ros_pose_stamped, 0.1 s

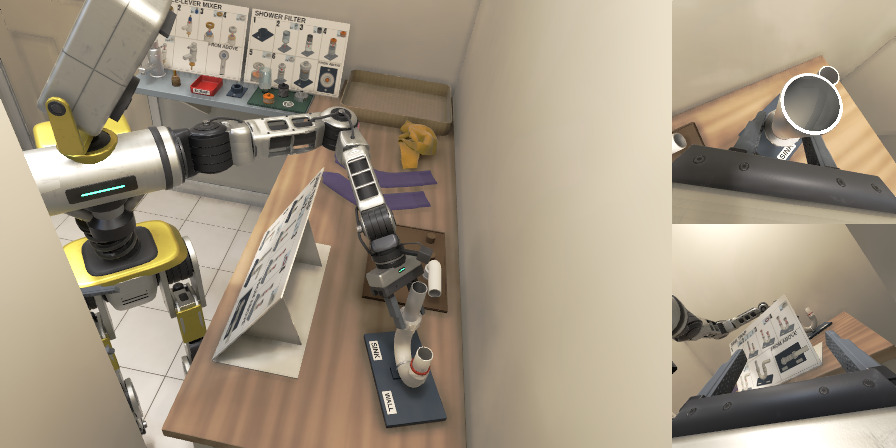R 215 -59 136, 46 85 26, 85 -34 -41, 110. L 486 477 158, 62 11 -78, 18 -98 0, 50. Base. Camera 878 -15 923, -61 43 -67, 50 86 10
right_pose: {position: {x: 0.2151, y: -0.0590, z: 0.1359}, orientation: {x: -0.578, y: -0.189, z: -0.577, w: 0.544}}
right_gripper: {position: 0.1100}
left_pose: {position: {x: 0.4861, y: 0.4773, z: 0.1581}, orientation: {x: -0.939, y: -0.085, z: -0.333, w: 0.030}}
left_gripper: {position: 0.0499}
base: {forward: 0.0000, left: 0.0000, turn_left: 0.000}

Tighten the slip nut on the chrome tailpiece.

right_pose: {position: {x: 0.2157, y: -0.0590, z: 0.1358}, orientation: {x: -0.579, y: -0.189, z: -0.577, w: 0.545}}
left_pose: {position: {x: 0.4870, y: 0.4768, z: 0.1581}, orientation: {x: -0.941, y: 0.047, z: -0.333, w: -0.016}}
left_gripper: {position: 0.0399}
